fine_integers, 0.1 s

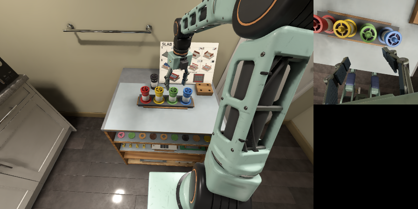R 524 42 221, -1 0 -100, 41 -91 0, 90. Base. Camera -3 136 686, 64 1 -77, 2 -100 0
52427,4183,22110,-30700,-6539,89,8988,0,0,0

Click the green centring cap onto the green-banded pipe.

done
